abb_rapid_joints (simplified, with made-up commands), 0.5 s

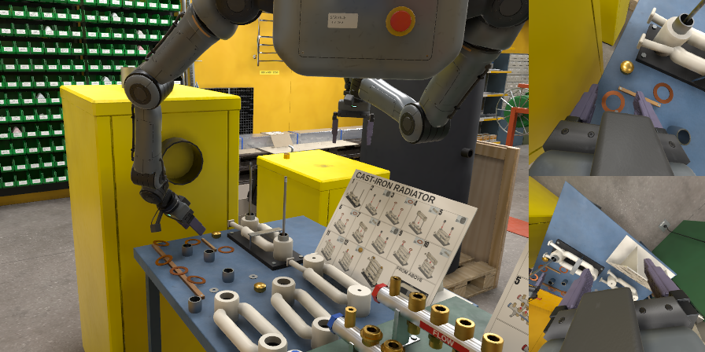R joints 30 -12 -28 79 12 -111 19, 534 6 348, 0 0 -100, 0 -100 0, 94. L joints 29 53 -98 47 17 27 71, 421 488 53, 56 -38 -74, -56 -83 1, 66. Torso joints 681. Base. Camera -940 15 608, 95 17 -26, 18 -98 3
T_ROB_R: MoveAbsJ [30.5,-12.3,-27.8,78.7,11.7,-111.5,19.0], v10, fine, tool0;
T_ROB_R: g_MoveTo 94.0;
T_ROB_L: MoveAbsJ [28.8,53.3,-98.1,47.4,17.2,26.9,70.7], v10, fine, tool0;
T_ROB_L: g_MoveTo 65.8;
Set_torso [681.3];
Set_base [0.0,0.0,0.0];

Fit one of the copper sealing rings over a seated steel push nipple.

T_ROB_L: MoveAbsJ [28.3,52.6,-97.7,46.1,17.4,27.1,70.9], v20, fine, tool0;
